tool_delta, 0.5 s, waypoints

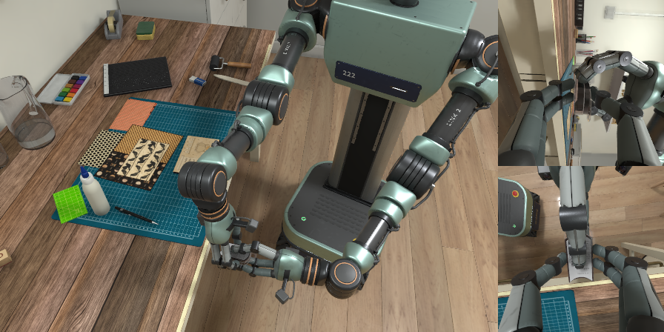R -33 771 426, 21 97 -8, -28 -1 -96, 34, tips 0 -27 145, 12 23 146, -12 23 146. L -24 778 426, -97 0 26, 0 -100 1, 17, tips 0 18 145, 12 -17 146, -12 -17 146. Camera 833, 0 75 66, 100 0 0

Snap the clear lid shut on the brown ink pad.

R501500500500500500485t500510497i500493498m500492498 L500500499500500500514t500507500i500493500m500493500
